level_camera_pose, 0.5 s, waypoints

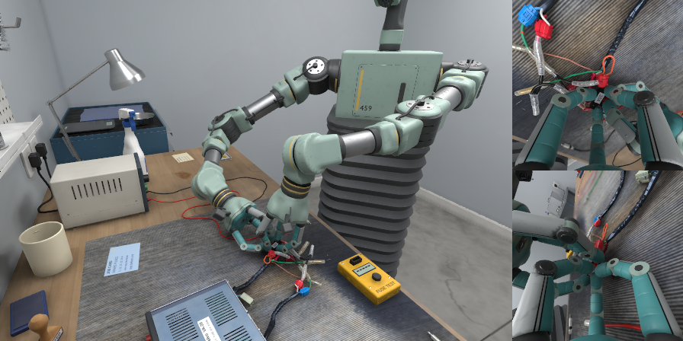R 35 441 547, 70 37 -61, -28 93 25, 1, tips 0 -15 134, 5 1 132, -5 1 132. L 48 433 537, -21 98 4, -92 -19 -35, 18, tips 0 19 146, 8 -5 145, -20 -12 146. Camera 469, 0 41 91, 100 0 0
R509610387570537439472593525001t500500500i500500500m500500500 L512608384479598504408481465018t500500500i500500500m500500500

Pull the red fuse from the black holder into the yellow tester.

R507610388570538439472593525010t500518486i479489479m522489478 L513608384479598504408481464022t500470482i470519472m535523472
